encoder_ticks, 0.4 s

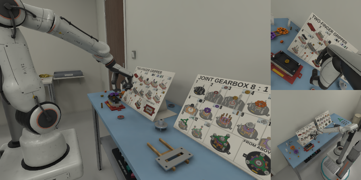R joints -32 -14 126 -39 43 35, 490 217 131, 1 1 -100, 100 6 1, 12, tips 24 43 154, 25 91 157, 9 62 105, -14 57 93, -30 56 84. Torso joints 417. Base. Camera 163 -618 387, 43 86 -26, 89 -45 -1
1686,1891,3484,1603,2533,2451,12,24,43,154,25,91,157,9,62,105,-14,57,93,-30,56,84,417,0,0,2048

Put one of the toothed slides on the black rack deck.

1910,1846,3496,1855,2503,2040,12,24,43,154,25,90,157,9,62,105,-14,57,93,-30,56,84,417,0,0,2048
